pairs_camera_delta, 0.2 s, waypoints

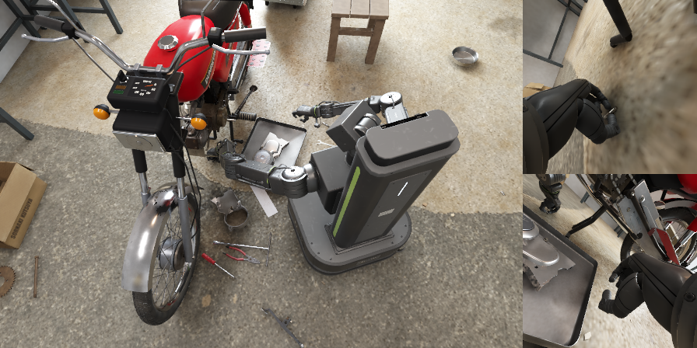R 195 -293 1755, -23 31 92, -86 -51 -4, 8, tips 14 25 90, 15 54 92, 5 36 63, -8 34 56, -18 33 50. L -259 -75 1830, -7 64 76, 83 46 -31, 5, tips 14 -27 90, 15 -51 90, 6 -38 54, -8 -35 49, -18 -34 44. Base. Camera 1551, -7 -47 -88

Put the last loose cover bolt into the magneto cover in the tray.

R: position x=+0 y=+0 z=+0 grip=+1 thumb thumb_x=+0 thumb_y=+0 thumb_z=+0 index index_x=+0 index_y=+0 index_z=+0 middle middle_x=+0 middle_y=+0 middle_z=+0 ring ring_x=+0 ring_y=+0 ring_z=-1 little little_x=+0 little_y=+0 little_z=+0 | L: position x=+1 y=+1 z=+1 rotation rx=-0.1 ry=+0.1 rz=+0.0 grip=-1 thumb thumb_x=+0 thumb_y=-2 thumb_z=+1 index index_x=+0 index_y=-1 index_z=+1 middle middle_x=+0 middle_y=+0 middle_z=+4 ring ring_x=+0 ring_y=+0 ring_z=+3 little little_x=+0 little_y=+1 little_z=+3 | base forward=+0 left=+0 turn_left=+0.0
